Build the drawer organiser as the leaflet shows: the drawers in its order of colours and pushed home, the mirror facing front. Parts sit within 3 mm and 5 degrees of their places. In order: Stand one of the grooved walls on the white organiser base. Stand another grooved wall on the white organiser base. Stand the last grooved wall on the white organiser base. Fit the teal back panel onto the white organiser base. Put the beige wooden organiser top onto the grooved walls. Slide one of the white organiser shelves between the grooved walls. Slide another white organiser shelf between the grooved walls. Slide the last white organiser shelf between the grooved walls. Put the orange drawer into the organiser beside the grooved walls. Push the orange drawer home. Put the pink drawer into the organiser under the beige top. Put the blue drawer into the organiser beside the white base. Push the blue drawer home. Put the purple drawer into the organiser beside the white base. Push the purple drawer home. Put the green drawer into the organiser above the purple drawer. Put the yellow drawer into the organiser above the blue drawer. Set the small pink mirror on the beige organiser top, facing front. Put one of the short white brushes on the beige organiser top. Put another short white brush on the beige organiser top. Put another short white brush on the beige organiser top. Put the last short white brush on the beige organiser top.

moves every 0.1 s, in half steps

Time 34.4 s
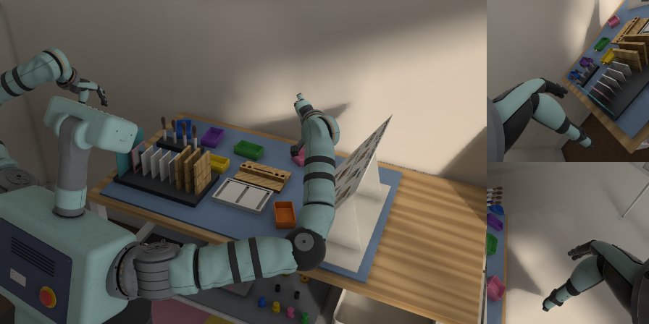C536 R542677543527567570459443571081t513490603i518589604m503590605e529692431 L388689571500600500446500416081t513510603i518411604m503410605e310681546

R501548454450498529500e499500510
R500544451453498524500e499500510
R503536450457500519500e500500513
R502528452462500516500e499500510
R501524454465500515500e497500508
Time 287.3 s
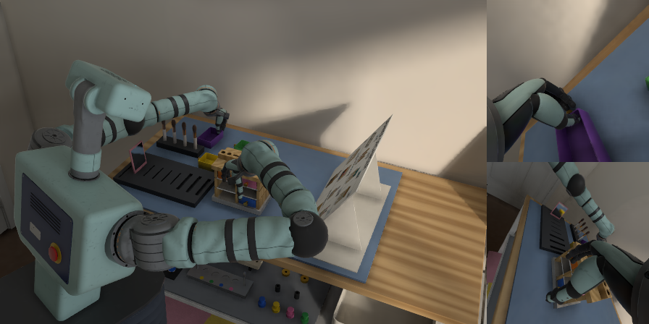C536 R492720520495600508452491587068t513499604i518579605m503580605e528677427 L480752648500600500465500406015t513476605i518450605m503446605e411704582

Li500504500
Li500505500m501500500
Li500505500
L496494494t500495499i500502500m501501500
L496490494t501489497i499504498m500503499
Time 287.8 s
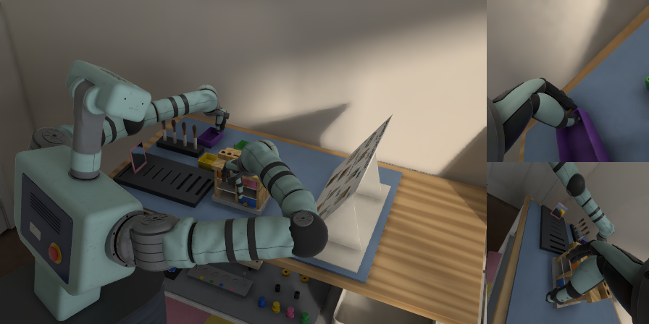C536 R492720520495600508452491587068t513499604i518579605m503580605e528677427 L480752648499600500465500406011t513474605i518457605m504445606e410704582

L495484496t501483495i499507496m500506498
L497480497t502483494i499508496m500508497
L497476497500502500500t501487495
L497464497500510500500
L498446495498520499500
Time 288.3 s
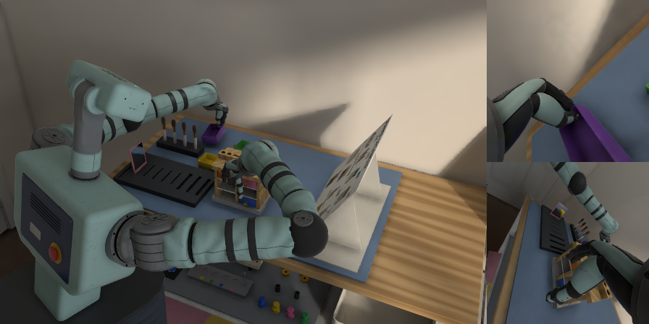C536 R492720520495600508452491587068t513499604i518579605m503580605e528677427 L480745648499600500460500409004t514470604i517459604m503447605e409702583

L501416492496534501500t500487496
L504392482495548502500
L504392459495554502500
L502402433495558502500t500487495i500508496e479468512
L495424407496560505500e462486516
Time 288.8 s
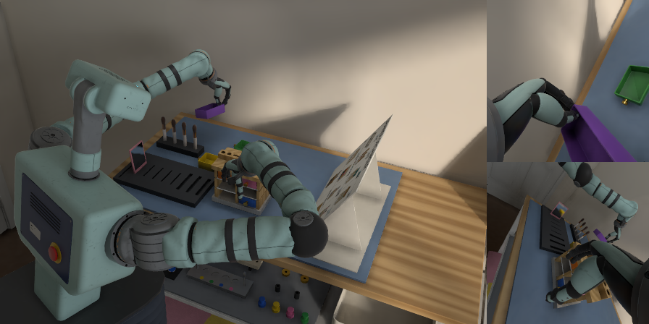C536 R492720520495600508452491587068t513499604i518579605m503580605e528677427 L481719637496600498422496438003t514469604i518458604m504449604e404693586

L487448385495558507500
L482470375494558506500
L479482372494558506500
L473492372495558507500
L471498371495558507500
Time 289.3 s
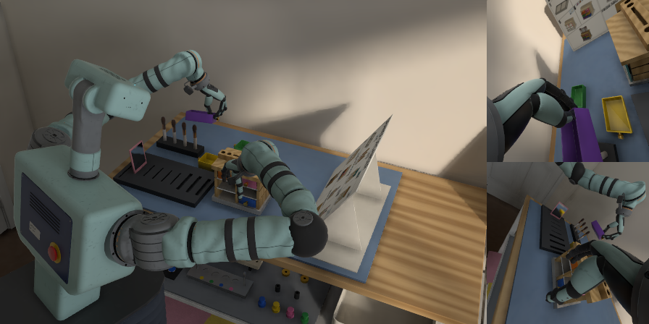C536 R492720520495600508452491587068t513499604i518579605m503580605e527677427 L475713603490599501401490489000t512468603i519459604m504452603e391696591

L469504370495558509500t502488496i498509497m500501501
L465508371495558509500
L462516372497558508500
L461526376497560508500t503487495i498510495m500502499
L460540384499560508500
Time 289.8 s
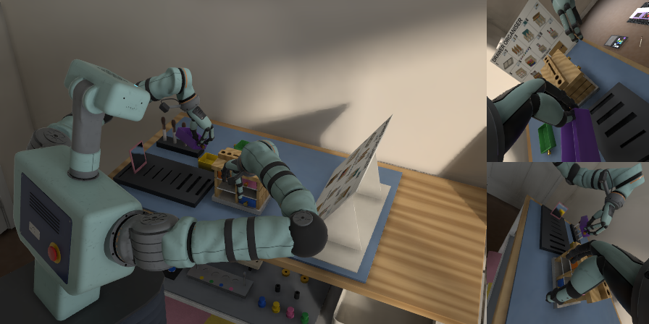C536 R492720520495600508452491587068t513499604i518579605m503580605e527677427 L465718569486599509412484544000t512468604i521461604m504452604e387700591

L461558395499558508500
L466578416499556508500e512564485
L474588440500552506500t504485495i495508496e511574481
L483574464501540504500e507560481
L489552483501526503500
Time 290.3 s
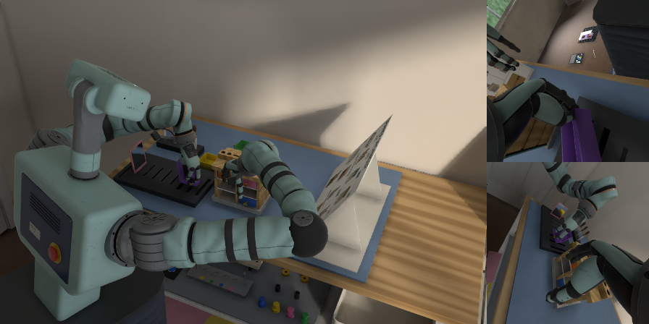C536 R492720520495600508452491587068t513499604i518579605m503580605e528677427 L458737552487598516439479577000t512468604i521461604m504452604e388715588

L494526494501512503500t504486495i495510495
hold
L498498499500500500500
hold
Lt505486494i495511494m500503499
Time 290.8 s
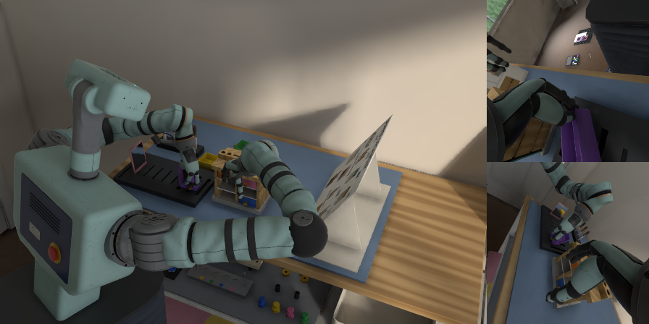C536 R492720520495600508452491587068t513499604i518579605m503580605e528677427 L458741552487598517444478580000t512468604i521461604m504452604e388718587

L499498497501494492500
L499498497503488486500
L496500499503486484500
L496502499504484482500t506485495i498511495m500501500
L498502499503484484500
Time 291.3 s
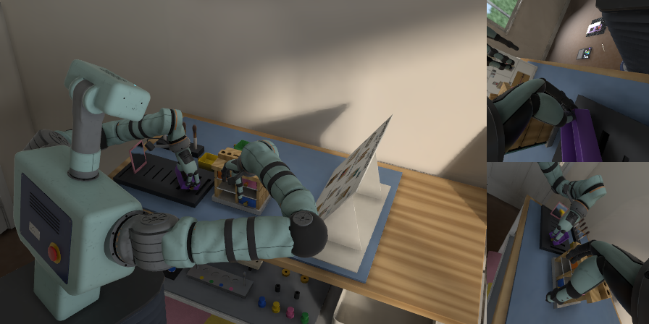C536 R492720520495600508452491587068t513499604i518579605m503580605e528677427 L458742552498598519432485572000t512469604i517460604m504453603e383722586

L498500499503486484500
L497500497503486484500i500510494
L497500497504486482500
L496502499504486482500
L496502499503486484500
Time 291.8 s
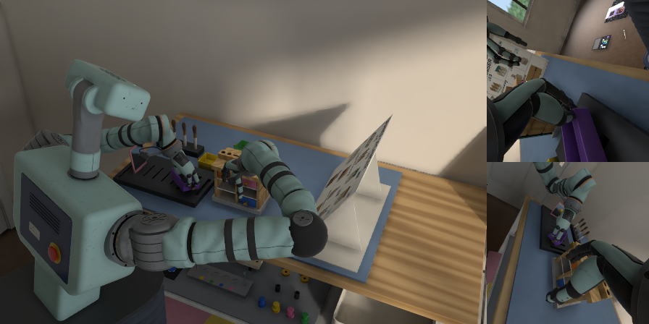C536 R492720520495600508452491587068t513499604i518579605m503580605e528677427 L458743552511597522421495561000t512468604i518459604m504453603e377729584

L499502497503486484500t507485494i499512494e485534482
L499502497503484484500
L497502497503484484500
L497502497503486484500i500512495
L499506497
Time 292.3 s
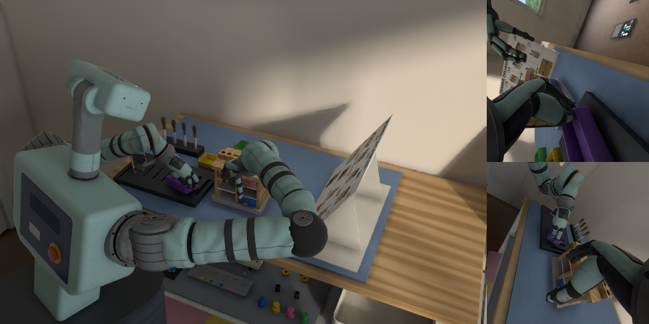C536 R492720520495600508452491587068t513499604i518579605m503580605e528677427 L458744552521594527414505550000t513468604i517459605m504454603e371737579

L498512499501498496500
L498512499i498514493
L498510499
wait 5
L500498500t505486495
hold
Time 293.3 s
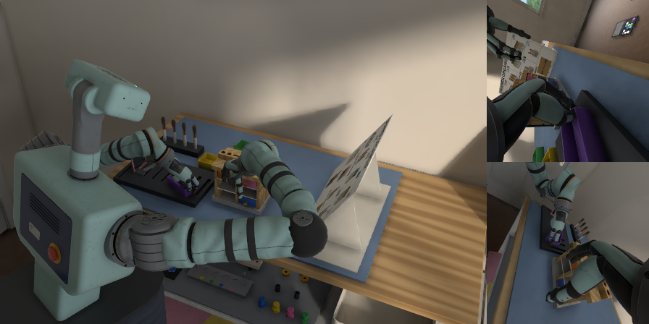C536 R492720520495600508452491587068t513499604i518579605m503580605e528677427 L458747552522594527413506550000t513468604i518459605m504453604e370740577

L500498500
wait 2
Lt504489496i498510495
Lt501496499i499503499
Lt500501500i501500500m500499500
Li503499500m500498500
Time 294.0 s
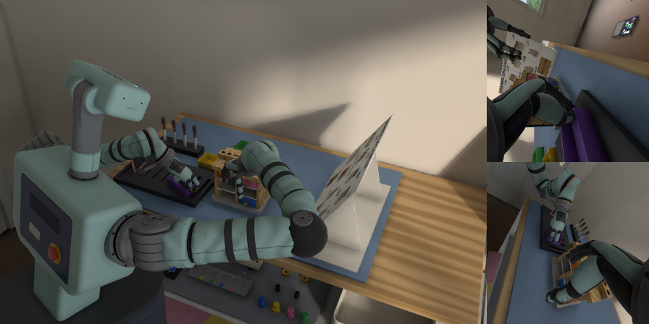C536 R492720520495600508452491587068t513499604i518579605m503580605e528677427 L459748552522594527413506550001t511469604i517458605m504453604e370740577

Lt502502500i501498500m500497500
Lt502502500i501497500m500497500
Lt501505500i501492500m500494501
Lt501506500i500490500m500492502
Lt501506500m500491502
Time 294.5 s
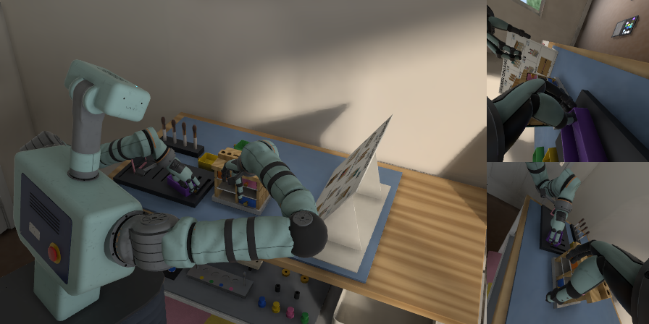C536 R492720520495600508452491587068t513499604i518579605m503580605e528677427 L459747552522594527413506550010t512473604i519452605m504449603e370740577

Lt501505500m500491502
L498498499m500492502
L498490499
L498476499t501502500m500502500
L498464499t500499500m500506499
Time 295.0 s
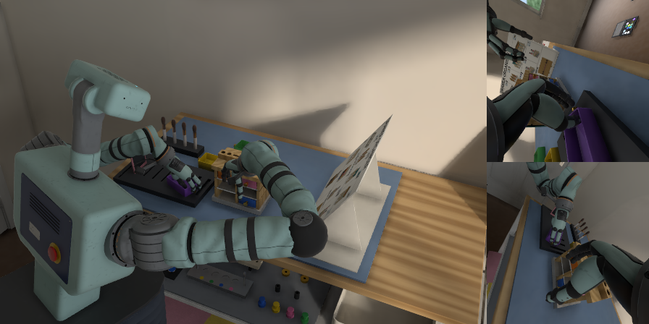C536 R492720520495600508452491587068t513499604i518579605m503580605e528677427 L459745552522594527414506550022t513478604i518447605m504440606e371738578

L498460499t500498500m500507499
L498474499t500497500m500504500
L498490499
hold
hold
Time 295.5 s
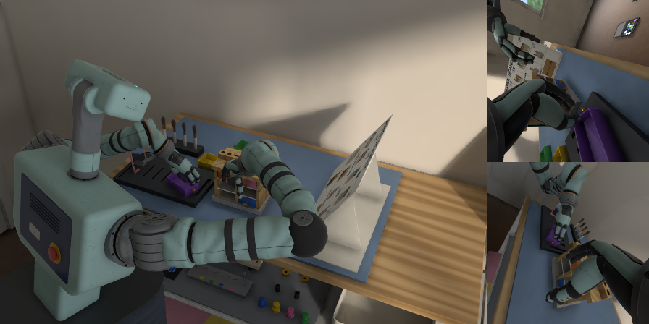C536 R492720520495600508452491587068t513499604i518579605m503580605e528677427 L459740552522594527413506550016t513475604i518447605m504446605e372734581

R506488506 L496490494495496507500t500504500i500495500m500496500e513492505
R516476516 L489484488492490516500t499510500i500490500m500491500
R528460529 L483474481491482525500t500515500i500485500m500486500
R539446539 L478466479493472532500t500518500i500483500m500484500
R542442542 L476466485499464534500t500519500i500482500m500482500
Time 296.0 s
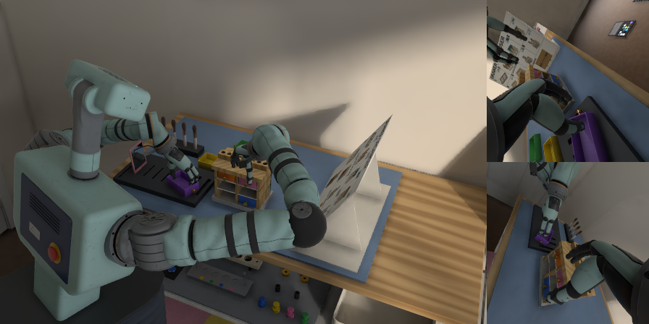C536 R500711528495600508452491587068t513499604i518579605m503580605e528676432 L454735548497597524406489534048t513491604i518430605m504430605e380721587

R540444542 L479470495506458530500t500516500i500485500m500484500
R530456530 L488482509514454522500
R519470519 L497496520519452513500
R509484510 L507508524523454506500e542452496
L515514522527454501500e550464490
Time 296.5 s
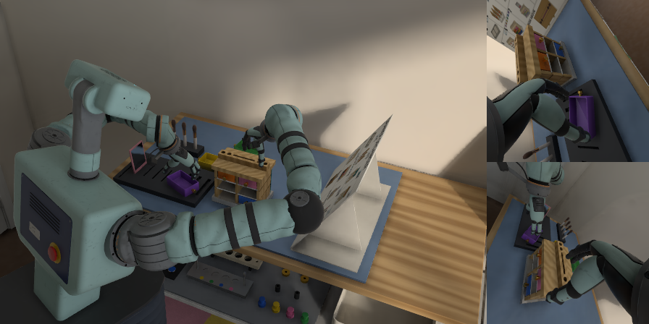C536 R507703534495600508452491587068t513499604i518579605m503580605e527673440 L452734553471590532404474487074t513504604i518418605m504417605e392698591

L519516519529456495500
L517516517531458490500
L514516514531460485500
L512516513529464483500
L509510510522474485500
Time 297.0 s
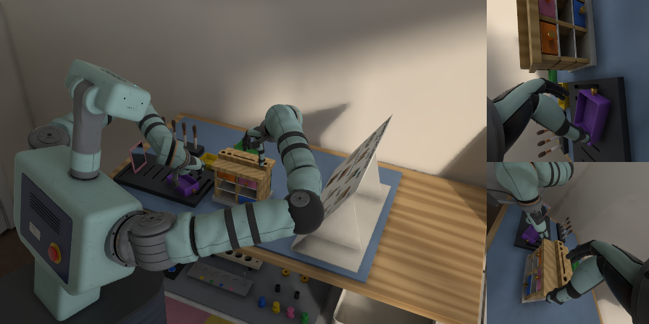C536 R507703534495600508452491587068t513499604i518579605m503580605e527673440 L457739558466583545415494447074t513504604i518418605m504417605e406686585

L505504504515484488500
L502502501506492494500
hold
hold
L496496499
L496496499500498500500
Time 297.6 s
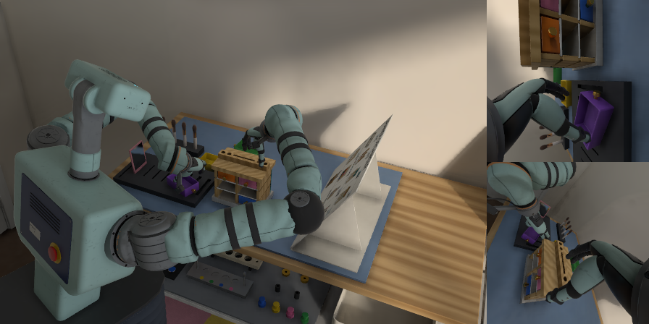C536 R507703534495600508452491587068t513499604i518579605m503580605e527673440 L458740559467582546418500442074t513504604i518418605m504417605e410683583

L496502499500492500500e512482491
L494506498500484500500e518470485
L494506500501480498500
L492508499501482498500
L494522498500490500500
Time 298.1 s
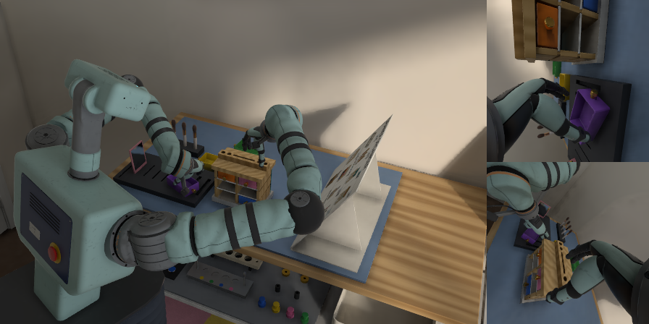C536 R507703534495600508452491587068t513499604i518579605m503580605e527673440 L456742559462582542426500433074t513504604i518418605m504417605e414677580

L496534499
L498532499
L498520499
hold
hold
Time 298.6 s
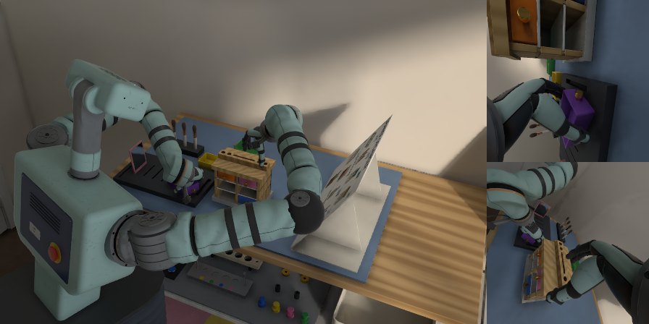C536 R507703534495600508452491587068t513499604i518579605m503580605e527673440 L456749559460582541428500431074t513504604i518418605m504417605e416682579

hold
L498498499
Lt500496500i500503500m500502500
Lt500494500i500506500m500505500
hold
Lt500495500i500506500m500505500
Lt500494500i500506500m500505500
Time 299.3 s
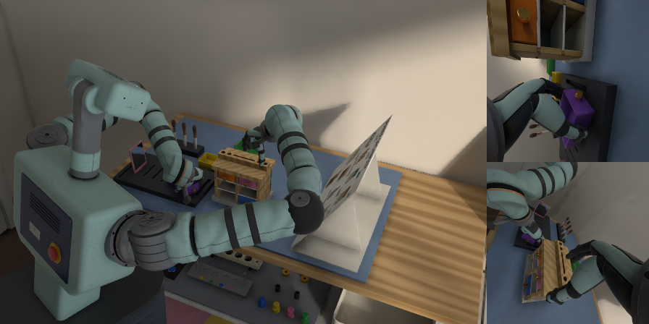C536 R507703534495600508452491587068t513499604i518579605m503580605e527673440 L456749559461582541428500431063t513498604i518424605m504422605e415682579

Lt500494500i500506500m500505500
Lt500495500i500506500m500505500
Lt499500500i500501500m500505500
Lm500505500
Lt500495500i500503500m500501499
Lt501487500i500507500m500501499
Lt501480499i499511500m500503500
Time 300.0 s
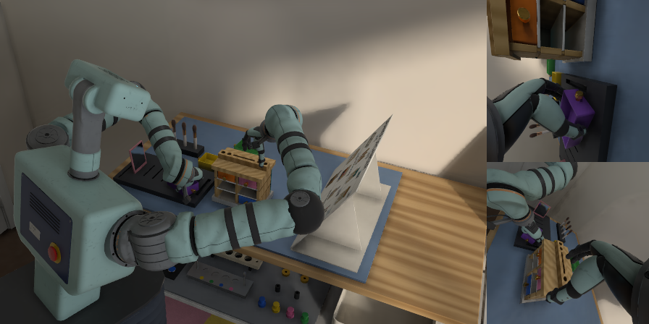C536 R507703534495600508452491587068t513499604i518579605m503580605e527673440 L456749559461582541428500431054t513494604i518428605m504427605e415682579

Lm500505500
Li499512499m500506499
Li500513499
L496492499
L496484499
L498480499
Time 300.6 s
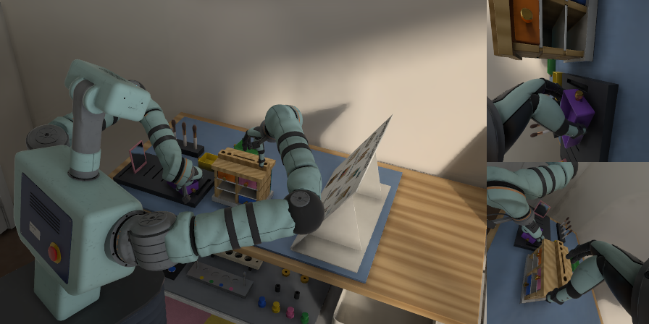C536 R507703534495600508452491587068t513499604i518579605m503580605e527673440 L456748559461582541428500431053t513494605i518428605m504428605e415681579

L499478497
L500474489502508501500
L502472477504520499500
L506472451504536499500e511504493
L513474426504548499500e524516485
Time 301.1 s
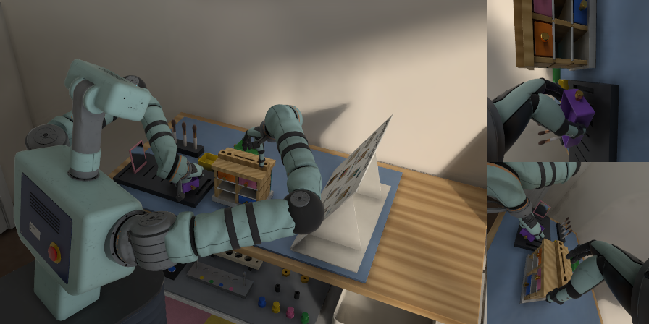C536 R507703534495600508452491587068t513499604i518579605m503580605e527673440 L457741553468581549418502443053t513494605i518428605m504428605e417677578

L520486418500554500500e524536487
L526498420497556501500e514564496
L529506430496558501500e501588504
L530510438493558502500
L529516447494558500500
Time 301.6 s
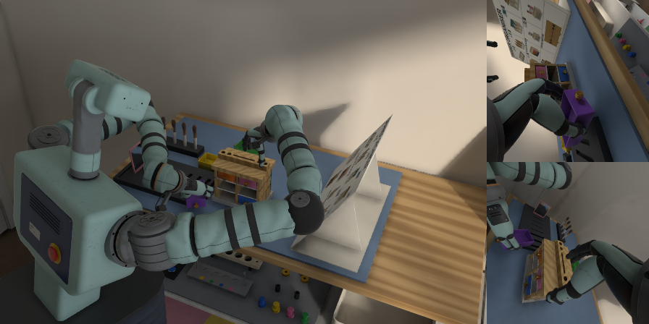C536 R507703534495600508452491587068t513499604i518579605m503580605e527673440 L466741533496582557400500494053t513494605i518428605m504428605e420693576

L531520454496558499500
L533522471501558498500
L533522490501554498500
L525514507501542498500
L516506514501528498500
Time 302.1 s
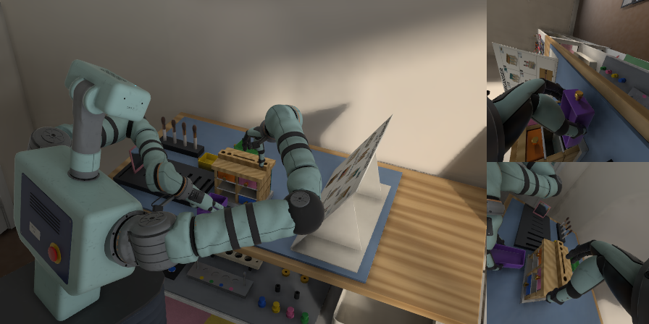C536 R507703534495600508452491587068t513499604i518579605m503580605e527673440 L475747526522583552408500539053t513494605i518428605m504428605e412705580

L507502511501514498500
hold
hold
L498498499t502482498m500505500
hold
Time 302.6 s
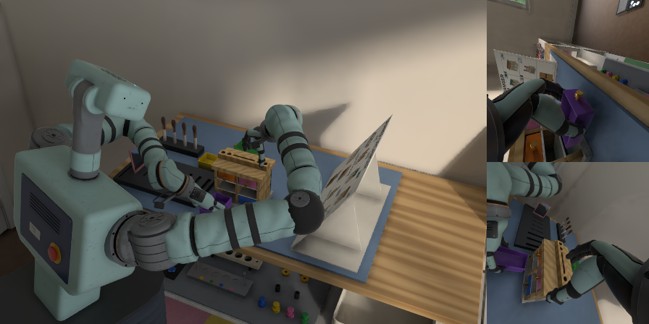C536 R507703534495600508452491587068t513499604i518579605m503580605e527673440 L477748528527582550412500548053t513494605i518428605m504428605e410705582

hold
L501500504500502500500
L503502510e494492506
L504502514
L505500515502500501500
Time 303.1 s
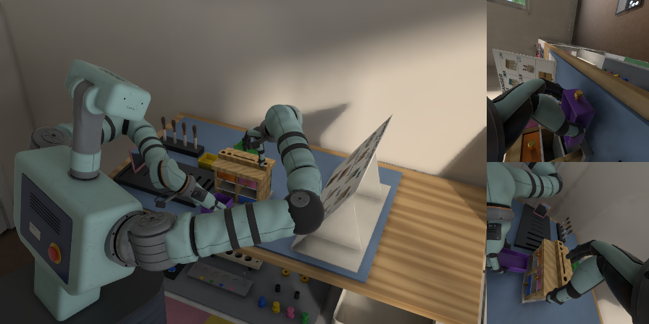C536 R507703534495600508452491587068t513499604i518579605m503580605e527673440 L478748529528582550413500549053t514493605i518428605m504428605e409704583

L504498512
L502496511
L498498512t498483498
L496500511501498498500
L500500511500494500500
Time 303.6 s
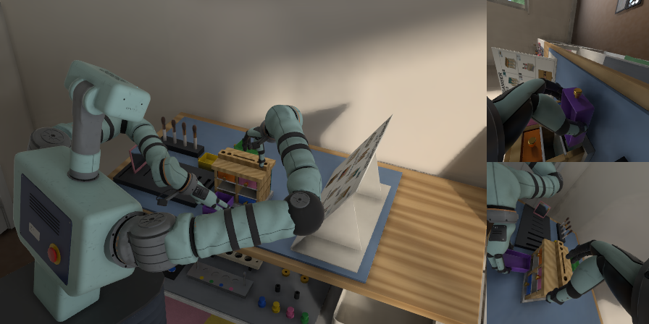C536 R507703533495600508452491587068t513499604i518579605m503580605e527673440 L479748531528582550413500549053t516492604i518427605m504427605e407704583

L504500512500490500500t496485498i499515499m500507499
L508502513500490500500
L507502515502492501500
hold
hold
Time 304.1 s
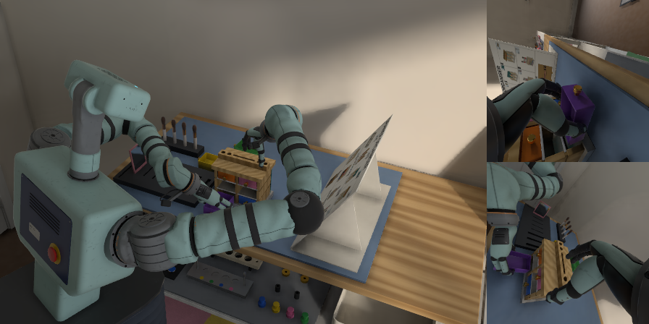C536 R507703534495600508452491587068t513499604i518579605m503580605e527673440 L481748533524582552410499543053t514493604i518428605m504427605e409704582

L500500506
hold
L498500506
L496500499
L494500494
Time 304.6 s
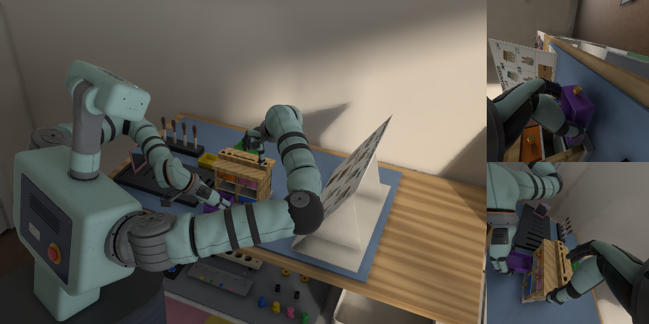C536 R507703534495600508452491587068t513499604i518579605m503580605e527674440 L480749533524582552410499543053t513493604i518428605m504427605e410704582

L493500491
L493498491
L493494491505504498500
L491492490510508497500
L491494490511510498500
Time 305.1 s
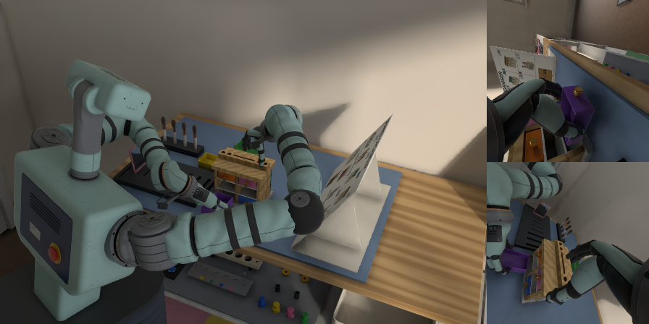C536 R507703534495600508452491587068t513499604i518579605m503580605e527673440 L479748531527579555411498546053t512493604i518428605m504427605e411704581

L492494493511508498500
L495496496507504498500
L497496497502502501500t502483499i499512499
L498496499
hold
